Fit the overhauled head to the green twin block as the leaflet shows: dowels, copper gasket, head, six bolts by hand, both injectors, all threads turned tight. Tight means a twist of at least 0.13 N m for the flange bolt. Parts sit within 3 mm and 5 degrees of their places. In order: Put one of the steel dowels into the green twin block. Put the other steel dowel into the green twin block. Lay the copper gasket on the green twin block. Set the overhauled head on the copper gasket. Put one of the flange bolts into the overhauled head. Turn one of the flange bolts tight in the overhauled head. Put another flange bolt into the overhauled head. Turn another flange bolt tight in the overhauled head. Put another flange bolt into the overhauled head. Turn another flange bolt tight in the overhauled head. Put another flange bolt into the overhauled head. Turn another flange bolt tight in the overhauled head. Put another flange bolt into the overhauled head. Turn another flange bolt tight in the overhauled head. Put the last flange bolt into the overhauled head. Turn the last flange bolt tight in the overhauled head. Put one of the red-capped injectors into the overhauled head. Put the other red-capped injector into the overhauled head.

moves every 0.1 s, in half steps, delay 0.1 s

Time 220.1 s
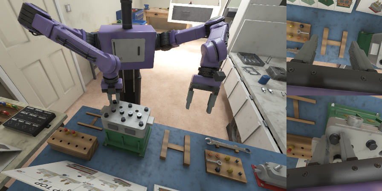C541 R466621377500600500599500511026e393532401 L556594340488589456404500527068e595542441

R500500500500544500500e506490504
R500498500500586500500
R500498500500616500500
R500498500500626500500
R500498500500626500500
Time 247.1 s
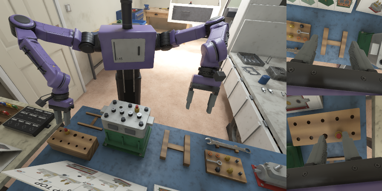C541 R404639352492593464402500521035e356548424 L556594340488589456404500527068e595542441

hold
hold
hold
hold
R498512500
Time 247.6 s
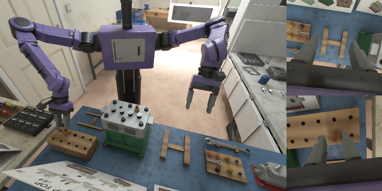C541 R403642352492593464402500521035e356549424 L556594340488589456404500527068e595542441

R498526500
R498546500
R500556500
R498554500
R500542500
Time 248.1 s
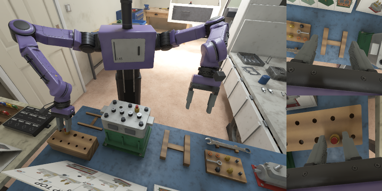C541 R403651352492593464402500521035e358552419 L556594340488589456404500527068e595542441

R500524500
hold
hold
R500500502500500500465
hold
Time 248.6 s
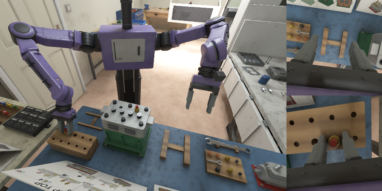C541 R403654352492593464402500521024e358553418 L556594340488589456404500527068e595542441

hold
hold
R500500500
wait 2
R500488500
R500472500
R500442500
R500418500
